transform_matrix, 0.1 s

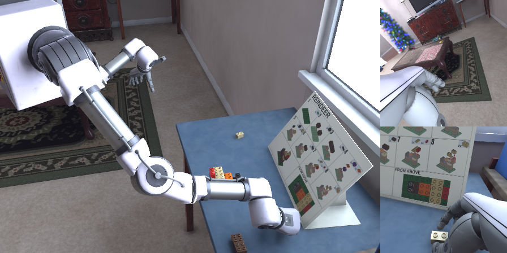R 475 -603 762, 25 45 -86, 80 -59 -8, 12, tips 15 26 124, 22 63 126, 5 44 74, -11 40 66, -27 37 59. L 520 273 865, 12 1 -99, 4 -100 0, 96, tips 15 12 123, 26 -105 124, 5 -106 125, -16 -106 122, -40 -102 103. Base. Camera -181 -999 1664, 49 64 -59, 79 -61 -2
right matrix: 0.539 0.804 0.250 0.475 0.670 -0.589 0.451 -0.603 0.510 -0.075 -0.857 0.762; gripper: 0.012; thumb: 0.015 0.026 0.124; index: 0.022 0.063 0.126; middle: 0.005 0.044 0.074; ring: -0.011 0.040 0.066; little: -0.027 0.037 0.059
left matrix: 0.991 0.043 0.125 0.520 0.042 -0.999 0.005 0.273 0.125 0.000 -0.992 0.865; gripper: 0.096; thumb: 0.015 0.012 0.123; index: 0.026 -0.105 0.124; middle: 0.005 -0.106 0.125; ring: -0.016 -0.106 0.122; little: -0.040 -0.102 0.103
base: 0.000 0.000 0.000

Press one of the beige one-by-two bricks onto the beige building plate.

right matrix: 0.539 0.804 0.250 0.475 0.671 -0.589 0.450 -0.603 0.509 -0.075 -0.857 0.762; gripper: 0.007; thumb: 0.015 0.029 0.124; index: 0.022 0.058 0.126; middle: 0.005 0.044 0.073; little: -0.027 0.038 0.060
